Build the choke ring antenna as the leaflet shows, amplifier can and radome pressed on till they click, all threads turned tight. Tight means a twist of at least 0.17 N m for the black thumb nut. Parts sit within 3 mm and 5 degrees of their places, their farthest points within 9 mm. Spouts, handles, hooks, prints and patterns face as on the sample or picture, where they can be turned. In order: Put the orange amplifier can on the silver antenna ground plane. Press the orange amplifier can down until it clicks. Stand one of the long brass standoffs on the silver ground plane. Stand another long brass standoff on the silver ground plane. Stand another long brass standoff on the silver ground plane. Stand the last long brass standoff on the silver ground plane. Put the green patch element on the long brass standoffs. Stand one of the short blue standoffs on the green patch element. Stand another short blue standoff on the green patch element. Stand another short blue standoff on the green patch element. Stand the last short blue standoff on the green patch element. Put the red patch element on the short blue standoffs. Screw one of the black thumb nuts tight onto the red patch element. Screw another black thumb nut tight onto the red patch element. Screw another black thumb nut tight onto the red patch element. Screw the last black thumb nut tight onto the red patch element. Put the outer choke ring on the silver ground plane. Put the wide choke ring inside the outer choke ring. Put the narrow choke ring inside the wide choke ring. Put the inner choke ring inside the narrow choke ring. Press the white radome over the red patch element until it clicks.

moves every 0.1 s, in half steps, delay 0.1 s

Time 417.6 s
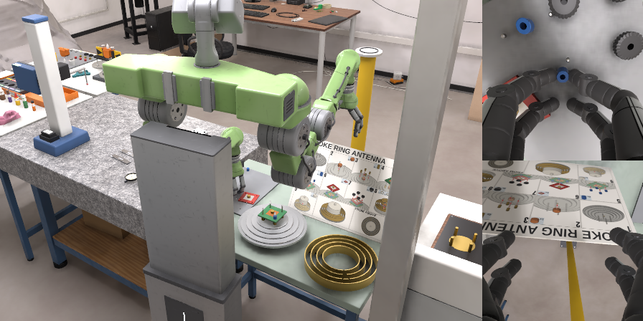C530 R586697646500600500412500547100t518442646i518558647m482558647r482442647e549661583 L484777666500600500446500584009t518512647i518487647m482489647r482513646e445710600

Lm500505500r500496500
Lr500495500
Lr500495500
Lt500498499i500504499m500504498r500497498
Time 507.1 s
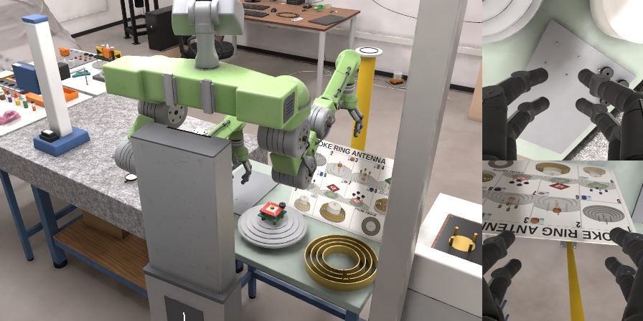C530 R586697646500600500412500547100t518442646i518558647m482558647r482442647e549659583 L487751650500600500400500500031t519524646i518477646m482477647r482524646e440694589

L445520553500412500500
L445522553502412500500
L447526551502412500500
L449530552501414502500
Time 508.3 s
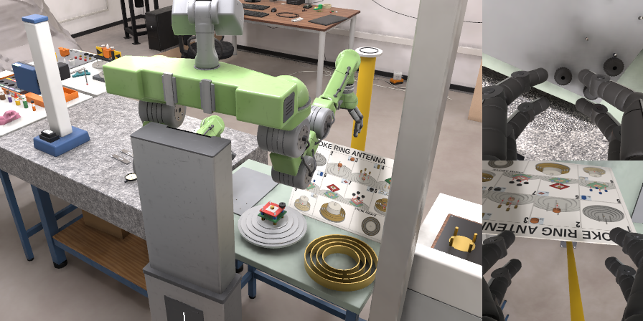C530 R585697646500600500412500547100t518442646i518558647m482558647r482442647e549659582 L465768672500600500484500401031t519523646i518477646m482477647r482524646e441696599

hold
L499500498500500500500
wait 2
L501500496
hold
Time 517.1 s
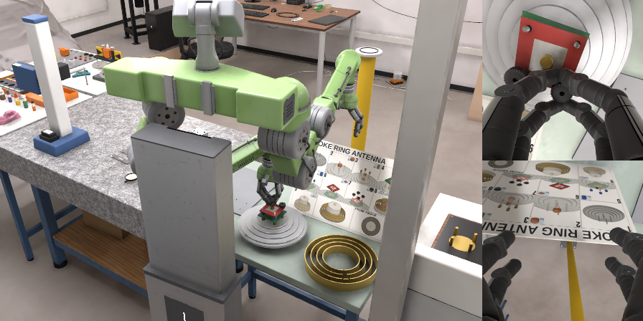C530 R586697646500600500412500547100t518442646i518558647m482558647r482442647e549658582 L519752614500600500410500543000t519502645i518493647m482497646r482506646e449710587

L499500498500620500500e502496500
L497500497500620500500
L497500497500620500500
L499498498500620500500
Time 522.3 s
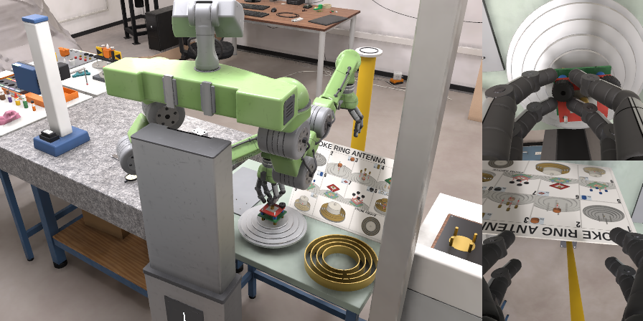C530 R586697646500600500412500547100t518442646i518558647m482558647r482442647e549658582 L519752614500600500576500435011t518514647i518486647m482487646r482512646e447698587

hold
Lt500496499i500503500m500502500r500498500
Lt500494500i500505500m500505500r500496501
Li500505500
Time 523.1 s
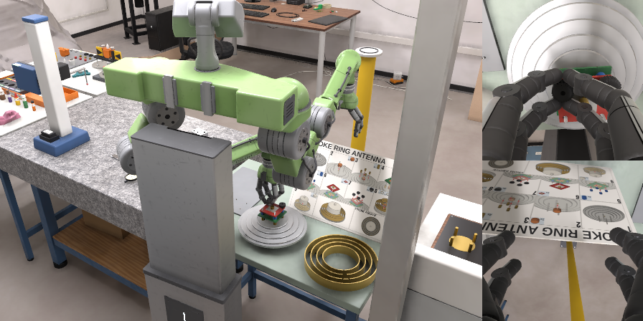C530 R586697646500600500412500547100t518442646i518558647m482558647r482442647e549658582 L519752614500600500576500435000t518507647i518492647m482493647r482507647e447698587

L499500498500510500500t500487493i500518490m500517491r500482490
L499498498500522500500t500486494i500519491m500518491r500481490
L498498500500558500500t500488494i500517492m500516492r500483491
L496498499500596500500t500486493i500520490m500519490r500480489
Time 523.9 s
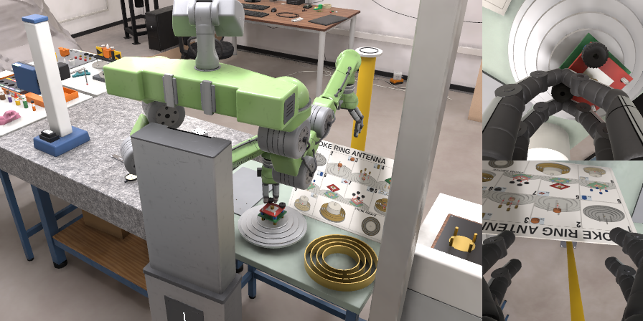C530 R586697646500600500412500547100t518442646i518558647m482558647r482442647e549658582 L519752614500600500503500400000t519503646i518495646m482495646r482505646e448703587

L497498497498622500500t500478486i500533478m500532478r500467477
Re502500500 L498498500500622500500e507524504
L498500500500624500500
L499500498500624500500
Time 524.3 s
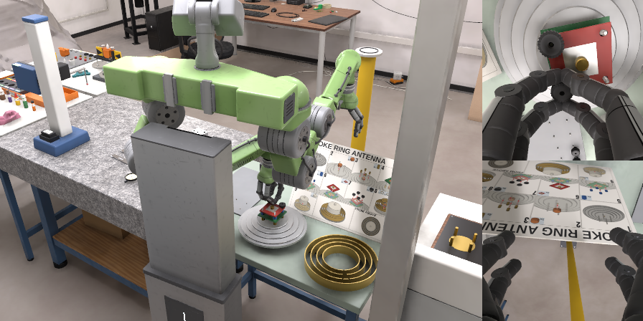C530 R586697646500600500412500547100t518442646i518558647m482558647r482442647e549657582 L519752614500600500419500441000t519503646i518494646m482495646r482505646e448707587

L499498498500624500500
L499498498500624500500
L499498498500624500500e506506501
L499500498500622500500e504498501
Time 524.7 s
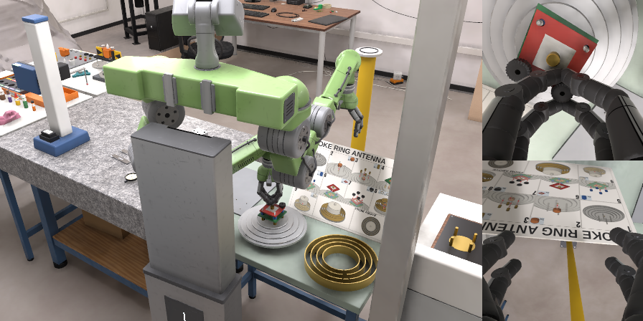C530 R586697646500600500412500547100t518442646i518558647m482558647r482442647e549657582 L519752614500600500403500525000t519503646i518494646m482495646r482505646e449711587

L499500498500622500500
L497498497500622500500e503502503
L499498498500624500500
L499500498502624500500
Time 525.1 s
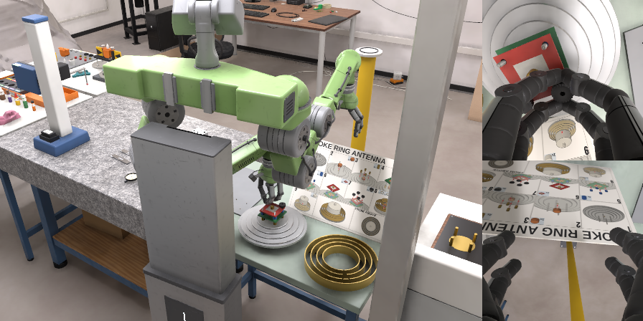C530 R586697646500600500412500547100t518442646i518558647m482558647r482442647e549657582 L519752614500600500456501590000t519503646i518494646m482495646r482505646e449711588

L497500497502624500500
L497498497500624500500
L498498500500624500500
L496498499500622500500
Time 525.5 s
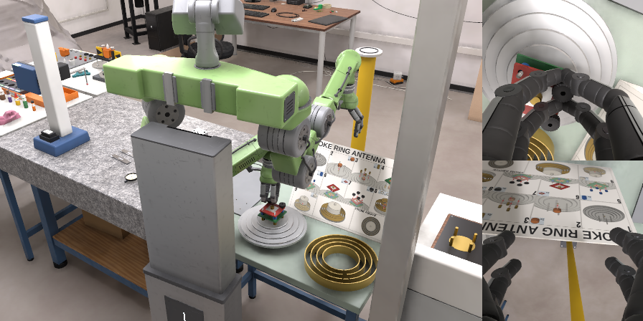C530 R586697646500600500412500547100t518442646i518558647m482558647r482442647e549657582 L519752614500600500540500592000t519503646i518494646m482495645r482505646e450714588

L497498497500624500500
L499498498500624500500
L498498500500624500500
L498498500500622500500
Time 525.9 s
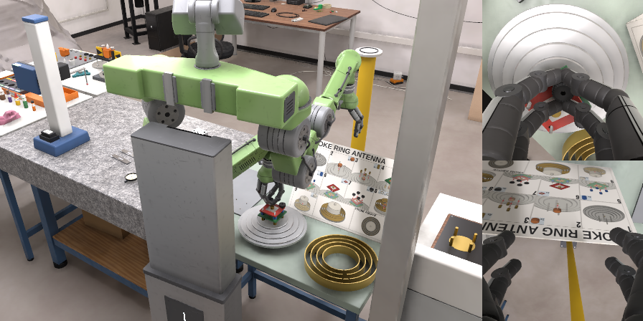C530 R586697646500600500412500547100t518442646i518558647m482558647r482442647e549657582 L519752614500600500593500538000t519503646i518494646m482495646r482505646e451717588

L499498498500624500500
L499500498500616500500
L499500498500574498500
L499498498500530498500
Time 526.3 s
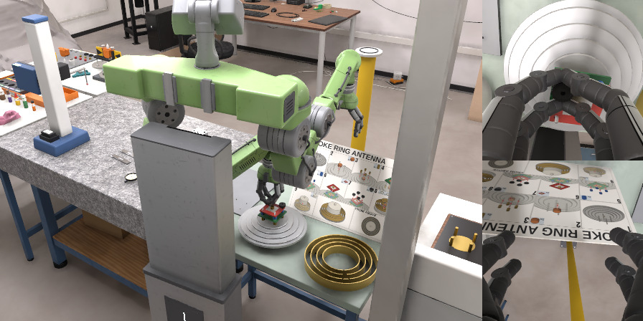C530 R586697646500600500412500547100t518442646i518558647m482558647r482442647e549657582 L519752614499600500586500449000t519503646i518494646m482495646r482505646e451717588

Lt499480488i500530481m500529482r500470481
Lt499484491i500525486m500523487r500476486
Li500524486
L499500498500498500500t500490494i500518490m500516491r500483490
L499500498500488500500t500501498i500504496m500503497r500497497
L499498498500448500500t500509501i500494500m500493501r500507501
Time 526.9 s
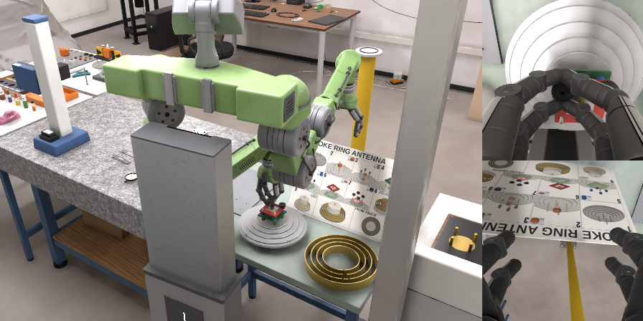C530 R586697646500600500412500547100t518442646i518558647m482558647r482442647e549657582 L519752614500600500583500444000t519503646i518493647m482495646r482505646e451717588

L497498497500406500500t499509501i500493501m500492501r500508501
L498498500500380500500
L498500500500376500500i500496501
L498498500500376500500m500499500
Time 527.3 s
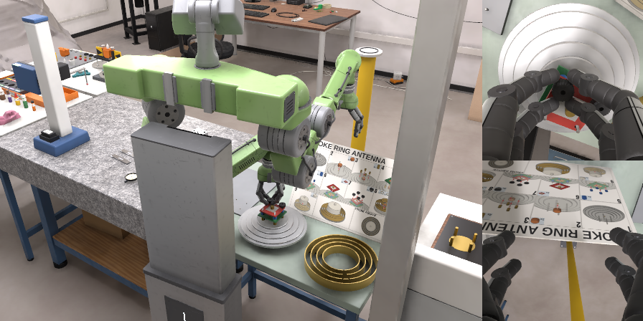C530 R586697646500600500412500547100t518442646i518558647m482558647r482442647e549657582 L519752614500600500599500486007t519512647i518489646m482489646r482511646e450715588

L496498499500376500500
L498498500500376500500
L499500498500376500500
L499500496500376500500
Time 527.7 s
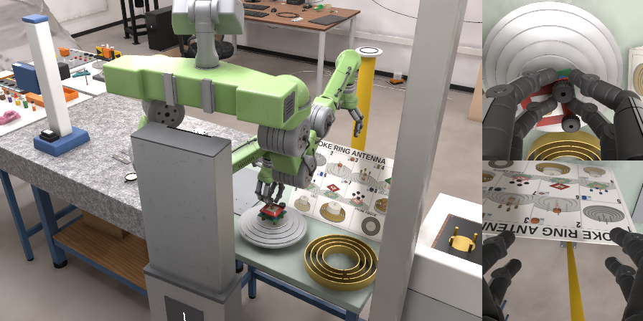C530 R586697646500600500412500547100t518442646i518558647m482558647r482442647e549657582 L518752614500600500566500575011t518514647i518486647m482488646r482513647e449710588

L499500498500376500500
L499498498500376500500
L498498500500376500500
L498498500502376500500
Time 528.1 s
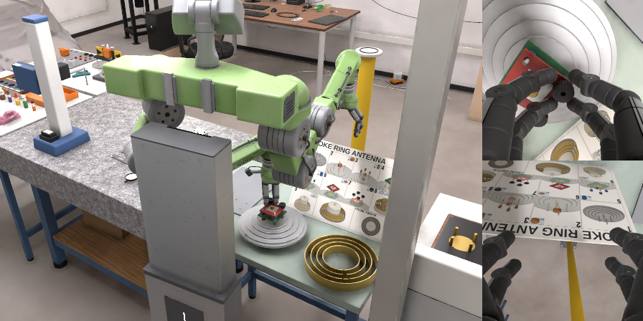C530 R586697646500600500412500547100t518442646i518558647m482558647r482442647e549657582 L518752614500600500484500599011t518514647i518486647m482487646r482513647e448705587

L498500500502376500500
L499500498500376500500
L499498498500376498500i500499500
L499500498500374498500e498488500
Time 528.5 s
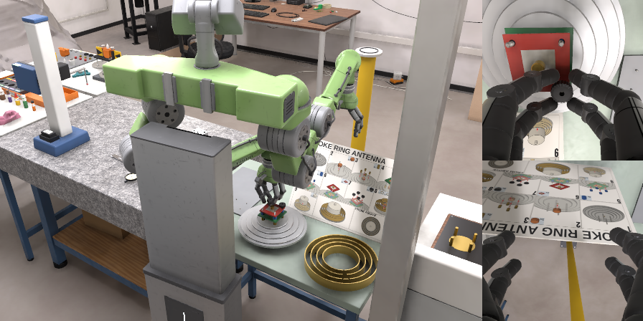C530 R586697646500600500412500547100t518442646i518558647m482558647r482442647e549657582 L518752614499600500420499560009t518514647i518489646m482487646r482513647e447700587

L499500498500374500500i500497501e500498500
L499498498500376500500i500499501e504502501
L500498500500376500500e504502501
L498498500500376500500e502500500
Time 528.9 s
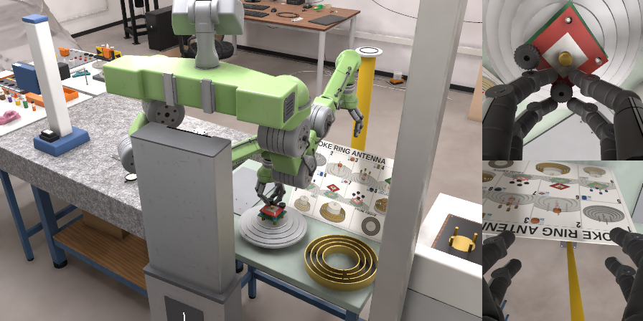C530 R586697646500600500412500547100t518442646i518558647m482558647r482442647e549657582 L518752614500600500406500466011t518514647i518486647m482487646r482513647e447699587

L498500500500374500500e502500500
L499498498500374498500t501500500i500500499e500500500
L499500496500376500500e500502500
L499498498500376500500e502502500
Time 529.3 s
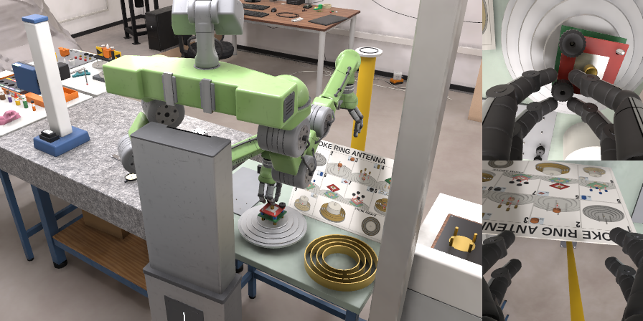C530 R586697646500600500412500547100t518442646i518558647m482558647r482442647e549657582 L518752614500600500466500406011t518513647i518486647m482487646r482513647e447699587

L499498498502374500500
Re501498502 L498498500502374500500e502498500
L498500500500384500500
L498500500500424500500
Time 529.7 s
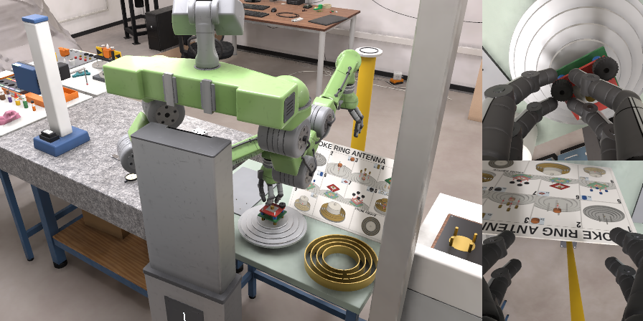C530 R586697646500600500412500547100t518442646i518558647m482558647r482442647e549657582 L519752614500600500551500414011t519513647i518486646m482487646r482513647e447698587

hold
hold
hold
Lr500502500
hold
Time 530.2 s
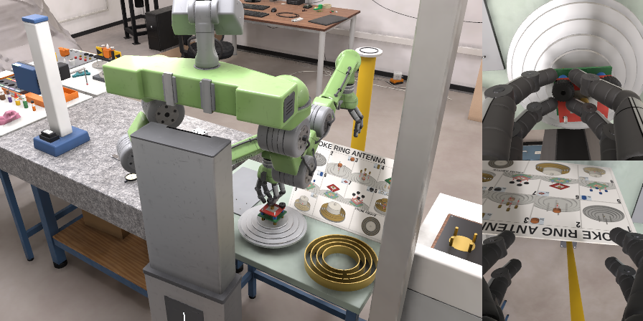C530 R586697646500600500412500547100t518442646i518558647m482558647r482442647e549657582 L518752614499600500577500436011t519513647i518486646m482487646r482512646e447697587

Lr500503501
L497500497
Lr500504501
hold
Lr500504501
Lt500497500i500502500m500502500r500500501
Lt500495500i500504500m500504500r500497501
Lt500495500
Lt500495500i500504500m500505500r500496500
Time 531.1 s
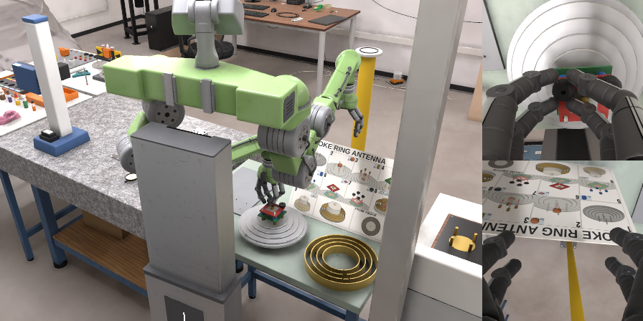C530 R586697646500600500412500547100t518442646i518558647m482558647r482442647e549657582 L518752614499600500576500435005t519510647i518489646m482489646r482511647e447697587

Lt500495500i500504500m500505500r500495500
L498500500500502498500i500504500r500495500
L498500500500504498500t500496498i500505498m500504498r500495498
L496500499500510500500t500491495i500513493m500513493r500487493
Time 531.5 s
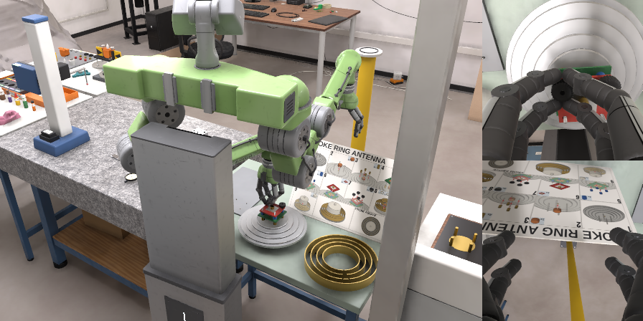C530 R586697646500600500412500547100t518442646i518558647m482558647r482442647e549657582 L519752614500600500576500435000t519506647i518491647m482493647r482507647e447697587

L497498497500522500500t500489494i500515492m500515492r500485492e504510501
L499498498500560500500t499488494i500516492m500516492r500484492
L499498498500598500500t499486493i500519491m500519490r500481490
L499496498500618500500t499485492i500522489m500522488r500478488
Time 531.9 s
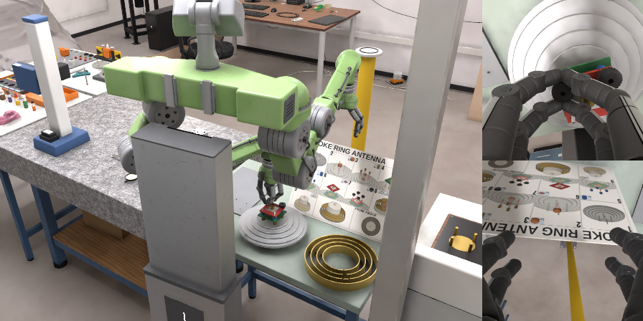C530 R586697646500600500412500547100t518442646i518558647m482558647r482442647e549658582 L519752614500600500554500416000t519503645i518495645m482494646r482505646e447699587

L497498497500624500500t500485491i500523487m500525485r500475485
Re501498502 L497498497500624500500t500483490i500526484m500528483r500472483e505526503
L497498497500624500500t500480488i500529481m500531480r500470480
L497498497500624500500t499479487i500531480m500532479r500468479
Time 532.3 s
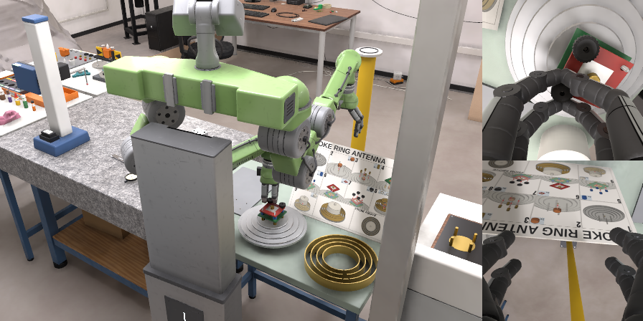C530 R586697646500600500412500547100t518442646i518558647m482558647r482442647e549657582 L519752614500600500471500404000t519502645i518494645m482495645r482505646e447703587

L497498497500624500500
L498498500500624500500
Re501498502 L498498500500624500500t500479487i500532479e509524504
L499498498500622500500
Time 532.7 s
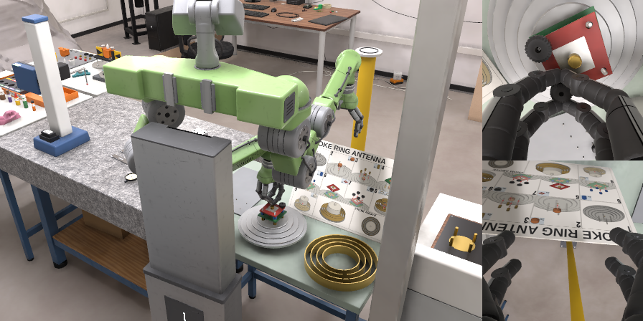C530 R586697646500600500412500547100t518442646i518558647m482558647r482442647e549657582 L518752614500600500408500461000t519503645i518493646m482495645r482505646e448707587

L499498498500622500500
L499498498500622500500
L499498498500624500500e505506503
L499498498500624500500e504498501
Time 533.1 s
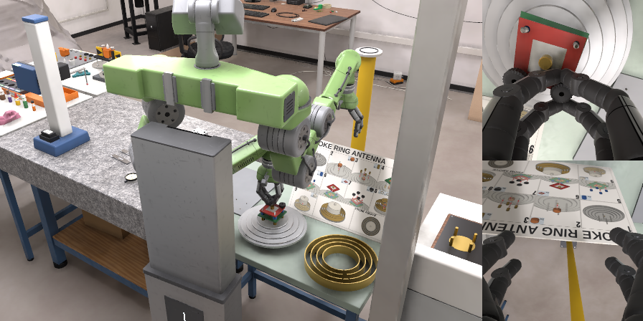C530 R586697646500600500412500547100t518442646i518558647m482558647r482442647e549657582 L518752614500600500410500544000t519503645i518493646m482495645r482505646e449711587

L499498498500624500500
L497498495500624500500
L497498495500624500500
L497498497500624500500
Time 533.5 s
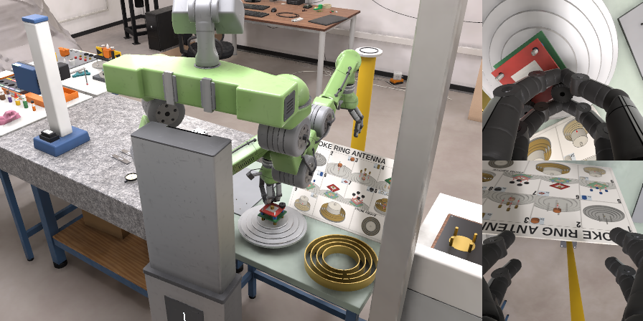C530 R586697646500600500412500547100t518442646i518558647m482558647r482442647e549657582 L519752614500600500476500597000t519503645i518493646m482496645r482505646e449712588

L497498497500624500500
L497498497500622500500
L497498497500624500500
L496498499500624500500
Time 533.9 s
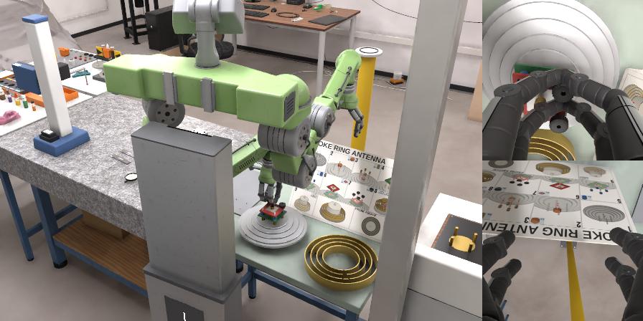C530 R586697646500600500412500547100t518442646i518558647m482558647r482442647e549657582 L519752614500600500559500581000t519502645i518495645m482496645r482505646e450715588

L498500500500622500500
L498500500500622500500
L499498498500622498500
L499498498500624498500
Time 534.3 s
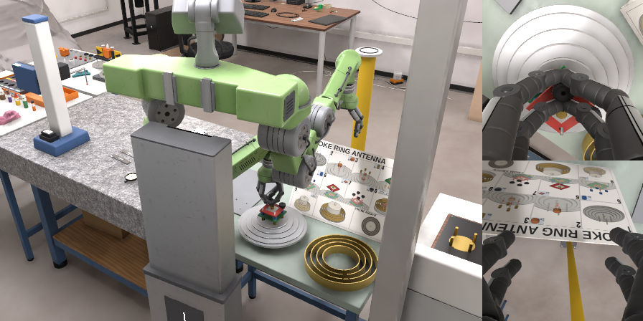C530 R586697646500600500412500547100t518442646i518558647m482558647r482442647e549657582 L518752614500600500600500507000t519502645i518493646m482496645r482505646e451717588

L499500498500616500500
L499500498500576500500
L499498498500530500500
hold
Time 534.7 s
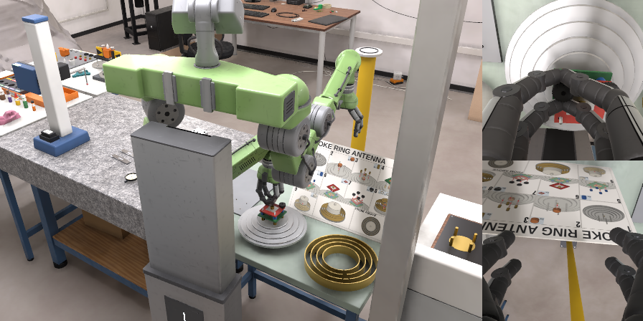C530 R586697646500600500412500547100t518442646i518558647m482558647r482442647e549657582 L518752614500600500584500446000t519502645i518493646m482496645r482505646e451717588

hold
Lt499482489i500529482m500528483r500472482
L497500497500488500500t499488493i500522488m500520489r500479488
L497500497500448500500t499501498i500506496m500504497r500495496
L497500497500404500500t499510501i500495500m500493500r500507500
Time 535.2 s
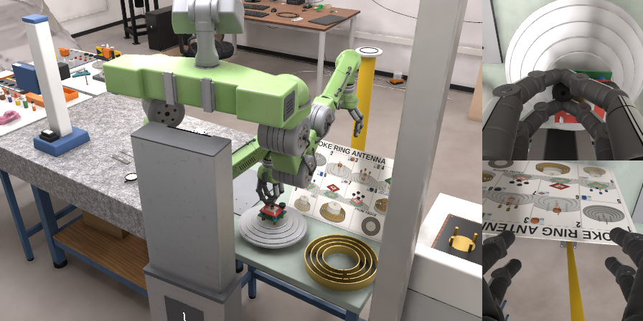C530 R586697646500600500412500547100t518442646i518558647m482558647r482442647e549657582 L518752614500600500584500446000t519503645i518493646m482495645r482505646e451717588

L499498496500380500500t499509501i500493501m500492501r500508501
L499498498500376500500
L499498498502376500500t500504501i500496501
L498500500502376500500
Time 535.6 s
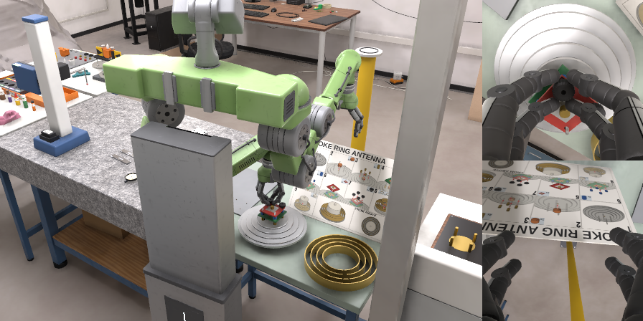C530 R586697646500600500412500547100t518442646i518558647m482558647r482442647e549657582 L518752614500600499600500508006t518511646i518489646m482489646r482511646e450714588

L498498500500376500500t500501500
L498498500500376498500
L503498497500374498500
L503500497500374500500m500501500
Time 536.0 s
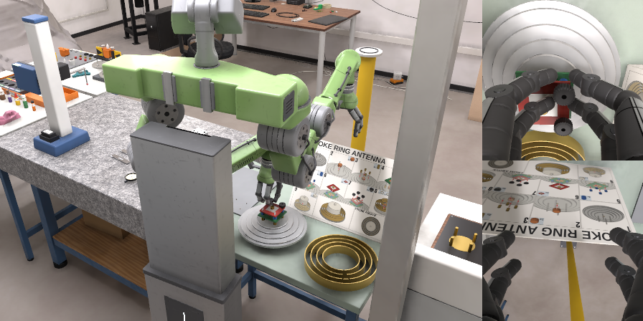C530 R585697646500600500412500547100t518442646i518558647m482558647r482442647e549657582 L518752614500600500549500587011t518514646i518487647m482486647r482514647e448709587

L501500496500374500500
L499498498500376500500
L498498500500376500500
L496498501500376500500
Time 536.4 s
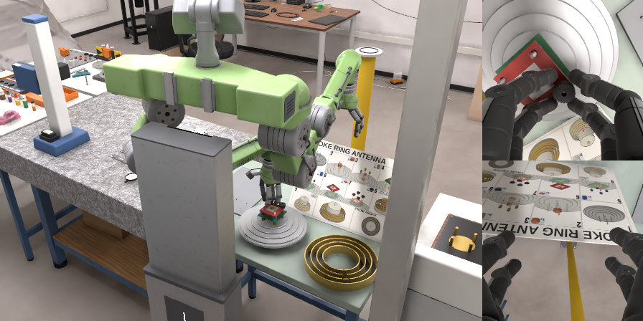C530 R586697646500600500412500547100t518442646i518558647m482558647r482442647e549657582 L519752613500600500463500593011t518514646i518486647m482487647r482514647e447704587

L496500499500376500500
L499500498500376500500
L500500498500376500500
L500500498500374500500i500497502e500494500
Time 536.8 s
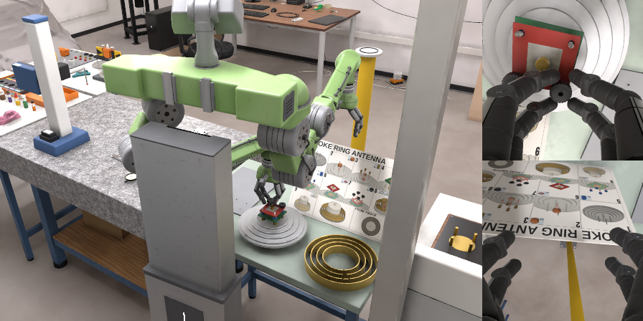C530 R585697646500600500412500547100t518442646i518558647m482558647r482442647e549657582 L518752614500600500405500531009t518514646i518489645m482487647r482514647e447699587

L499500498502374500500i500499501e500502500
L499498498500376500500e500502500
L498498500500376498500e500500500
L496500499500376500500e500502500
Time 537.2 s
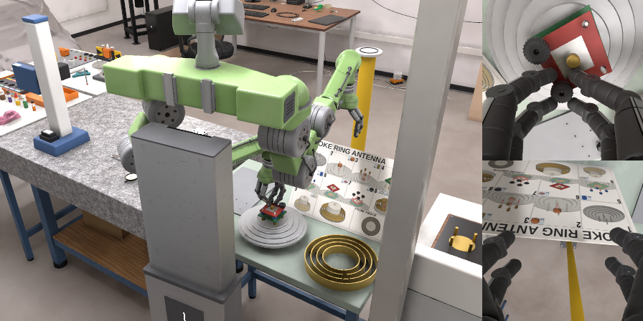C530 R586697646500600500412500547100t518442646i518558647m482558647r482442647e549657582 L519752614500600500416500446011t518514646i518486647m482487647r482514647e447698587

L499500498500374500500t501499501e502502500
L501498496500376500500t501500501e502502500
L499498498500376500500e502498500
L499498498500374500500e502500500
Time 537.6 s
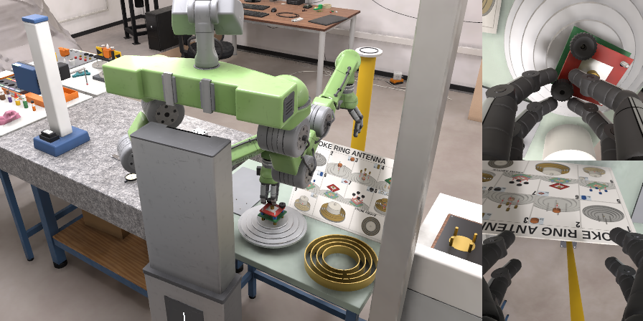C530 R586697646500600500412500547100t518442646i518558647m482558647r482442647e549657582 L518752614500600500487500401011t518513647i518486647m482487647r482514647e447698587

L498500500502374500500
L498500500502382500500e500492500
L498498500500424500500
hold
